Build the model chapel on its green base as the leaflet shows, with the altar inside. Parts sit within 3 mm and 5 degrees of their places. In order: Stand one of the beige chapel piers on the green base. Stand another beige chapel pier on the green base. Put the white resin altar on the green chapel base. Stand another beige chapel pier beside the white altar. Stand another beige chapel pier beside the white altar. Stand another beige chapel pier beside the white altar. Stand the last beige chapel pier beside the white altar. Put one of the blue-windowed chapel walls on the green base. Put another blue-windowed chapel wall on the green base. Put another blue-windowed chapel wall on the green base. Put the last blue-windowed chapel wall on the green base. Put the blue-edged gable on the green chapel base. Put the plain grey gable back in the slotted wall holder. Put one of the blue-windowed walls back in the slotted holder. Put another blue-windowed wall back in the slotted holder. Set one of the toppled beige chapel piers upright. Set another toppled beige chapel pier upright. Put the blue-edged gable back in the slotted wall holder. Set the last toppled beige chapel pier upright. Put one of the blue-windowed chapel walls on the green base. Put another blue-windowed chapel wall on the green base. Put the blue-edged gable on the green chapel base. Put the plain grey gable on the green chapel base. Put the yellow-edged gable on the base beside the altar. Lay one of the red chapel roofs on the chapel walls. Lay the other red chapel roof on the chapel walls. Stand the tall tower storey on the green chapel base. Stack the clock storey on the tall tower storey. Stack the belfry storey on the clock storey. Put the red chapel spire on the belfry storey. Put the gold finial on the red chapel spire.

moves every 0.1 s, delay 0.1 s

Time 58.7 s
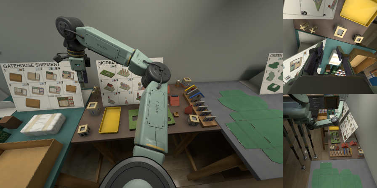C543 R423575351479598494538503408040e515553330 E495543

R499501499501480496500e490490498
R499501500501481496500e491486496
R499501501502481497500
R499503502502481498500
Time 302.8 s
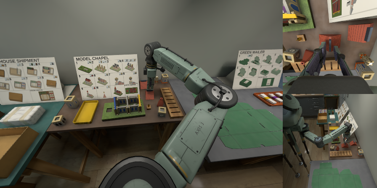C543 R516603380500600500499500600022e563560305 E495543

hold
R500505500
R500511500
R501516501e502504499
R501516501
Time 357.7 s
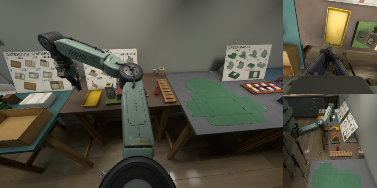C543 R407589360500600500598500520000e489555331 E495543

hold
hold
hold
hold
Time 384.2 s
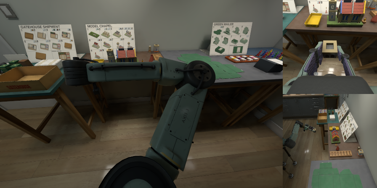C543 R447569361489553584599500514039e544546315 E495543

R500483500e501483500
R500483500e501483500
R500483499e501483500
R500483500e501483500
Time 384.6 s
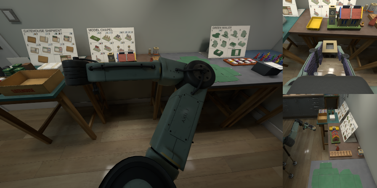C543 R447569361489553584599500514039e544546315 E495543

R500482500e501483500
R500483500e501484500
R500483500e501484500
R500484500e501484500
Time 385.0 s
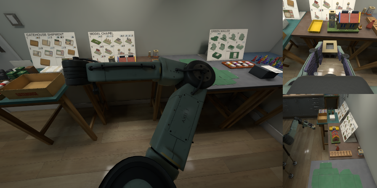C543 R447569361489553584599500514039e544546315 E495543

R500484500e501483500
R500483500e501483500
R500482500e501482500
R500482500e501483500
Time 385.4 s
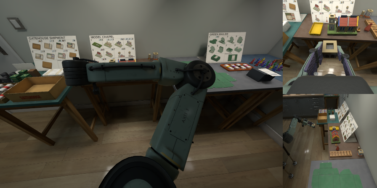C543 R447569361489553584599500514039e544546315 E495543

R500484500e501483500
R500486500e501483501
R500490499e501485501
R500492500e501490501
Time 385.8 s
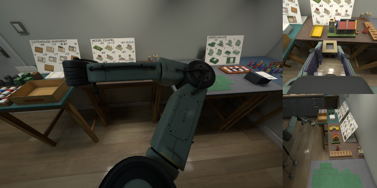C543 R447570361489553584599500514039e544546315 E495543

Re501496500
hold
hold
hold
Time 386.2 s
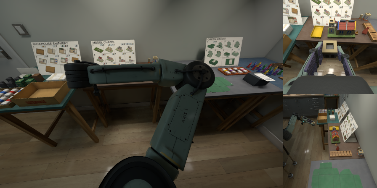C543 R447571361489553584599500514039e544546315 E495543

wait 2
B505500500
B515500500
B528500500
B541500500
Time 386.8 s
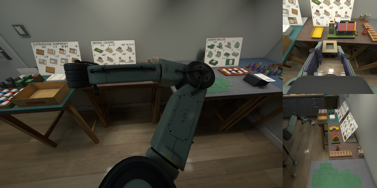C542 R447571361489553584599500514039e544546316 E495543

B551500499
B559500499
B564500499
B567501500
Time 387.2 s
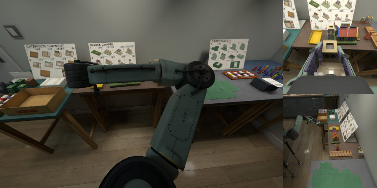C543 R447571361489553584599500514039e544546315 E495543

B569501499
B566500499
B560500499
R500498498 B553500500
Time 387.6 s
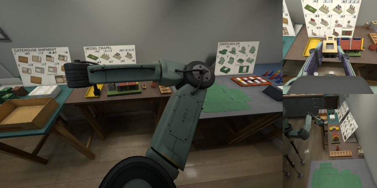C543 R447571361489553584599500514039e544546315 E495543

B543500500
B532500500
B520500500
hold
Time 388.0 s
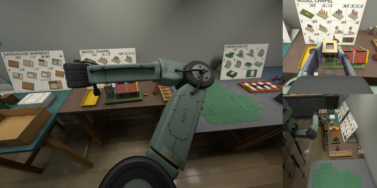C543 R447571361489553584599500514039e544546315 E495543

hold
hold
hold
hold
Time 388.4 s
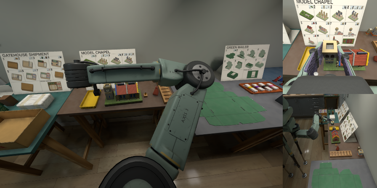C543 R447571361489553584599500514039e544546316 E495543

hold
hold
R499503504
R498508508
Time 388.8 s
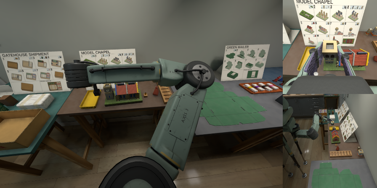C543 R447571361489553584599500514039e544546315 E495543

R497512511
R498514513500499500500
R498514511
R499512507
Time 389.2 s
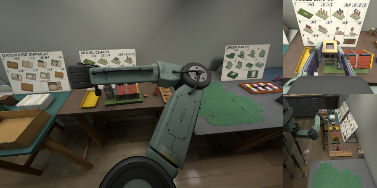C543 R446576365488553584599499514039e543549317 E495543

R499508502
R500505501
R500504500
R500503500
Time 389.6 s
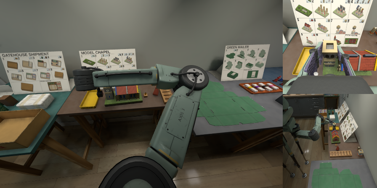C543 R446579367488553584599500514039e543551318 E495543

R500502500
R500501500e501498499
Re501498499
hold
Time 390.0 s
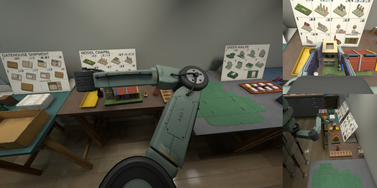C543 R446581367488553584599500514039e543552318 E495543

hold
R500503499
R500506498
R500507499
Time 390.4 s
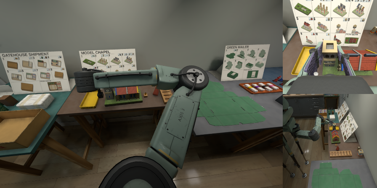C543 R446581367488553584599500514039e543551318 E495543

R500505500
R500505500
R500505499
R500505500
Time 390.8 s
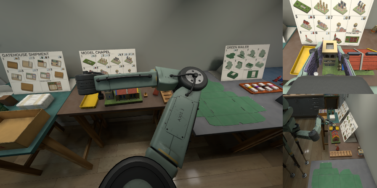C543 R446584367488553584599500514039e544553318 E495543

R500504500
hold
R500501500
hold
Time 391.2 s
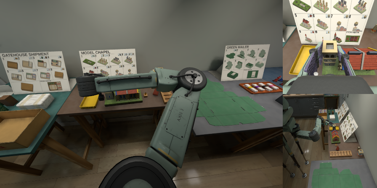C543 R446585367488553584599500515039e544554319 E495543

hold
R500501500500500500512
hold
hold
hold
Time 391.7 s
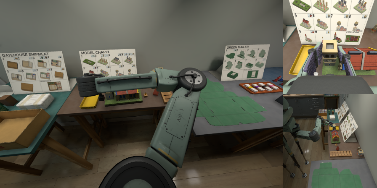C543 R446585367488553584599500515048e544554319 E495543

hold
hold
R500497497e499495498
R501494493e500493497
R502488487e501491496
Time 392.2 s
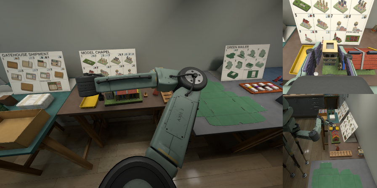C543 R446585367488553584599500514051e543553318 E495543

R504482481e502490495
R508480479499500499500e507490492
R513481483497498498500e514494488
R520486490494494496500e525501483
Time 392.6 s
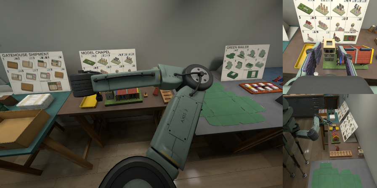C543 R448578359488554583599499515051e545549316 E495543

R529490498491490493500
R535493504489488492500
R538495507489487491500
R537496508489486491500
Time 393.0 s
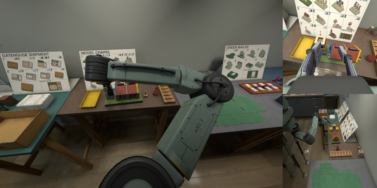C543 R460574358482565574595493530051e557553308 E495543

R537496508489486491500e523514480
R537497508489487491500e517509483
R538499509488487490500e513507487
R538501511488487490500e508506492
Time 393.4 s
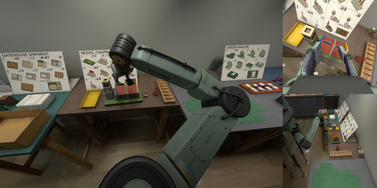C543 R476572361478579558586487549051e567559299 E495543

R538503512489487491500e505505495
R540505514489487491500e503503497
R542507516489487490500
R544510518489487490500
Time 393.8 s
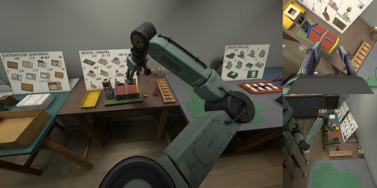C543 R490573365479588542575487565051e570561297 E495543

R543513519489487490500e497500504
R543515520489487490500e496486500
R542515521489487490500e493481502
R542515521489487490500e490478504
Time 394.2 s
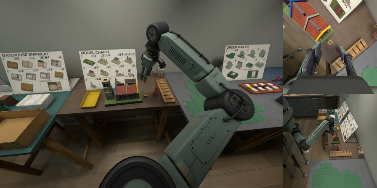C543 R510579374486597521557490582051e569560297 E495543

R540517520489487490500e487484509
R536521518491488491500e488494512
R526528513493491493500e492506512
R516531508495494495500e497508507
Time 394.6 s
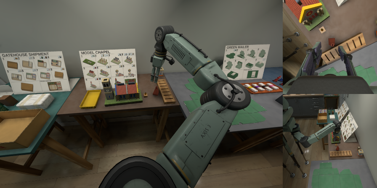C543 R526587382495600504541498591051e565555301 E495543

R507528504498497496500e499500502
R502520502500499498500e501497498
R501513500500499499500e501499499
R500508500
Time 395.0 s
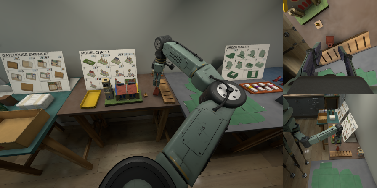C543 R529597383500600500537500593052e564556302 E495543

R500505500
R500503500
hold
R499501500
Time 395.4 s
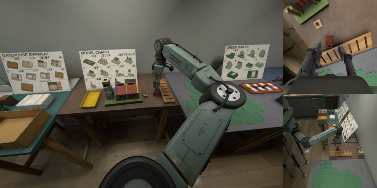C543 R529599383500600500536500593052e565557302 E495543

hold
hold
hold
R500505500
R499512500
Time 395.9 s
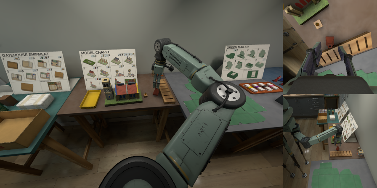C543 R529600383500600500536500593051e565557302 E495543

R499521500
R499526500
R500530500e504511499
R500529500
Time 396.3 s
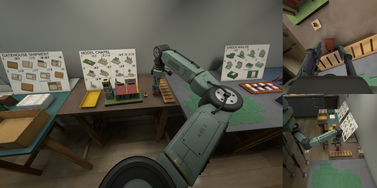C543 R528609383500600500536500593051e566561302 E495543

R501527500
R500522500
R500513500
R500506499
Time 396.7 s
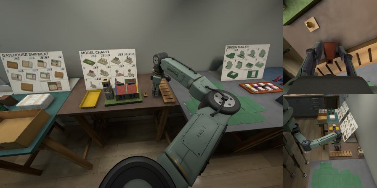C543 R528619383500600500536500593051e567566302 E495543

hold
hold
R500500501500500500460
R500500500500500500460
R500500500500500500460
